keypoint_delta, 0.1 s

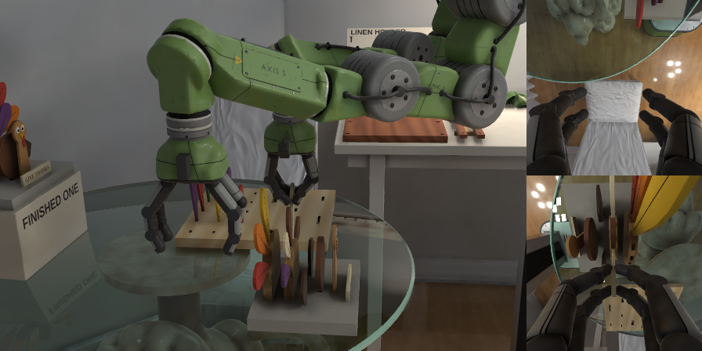R 38 453 1220, 1 99 12, -99 0 14, 0, tips 18 -9 146, 18 8 146, -18 8 146, -18 -9 146. L -105 392 888, 0 100 0, 99 0 -15, 79, tips 18 48 147, 18 -47 147, -18 -47 147, -18 47 147. Base. Camera 651, -1 32 95, 100 3 0

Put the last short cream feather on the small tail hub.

R500506499495500501504500499t500512495i500483491m500482491r500518491 L500500500505500499496500500t500499500i500499500m500500500r500500500 B500500500
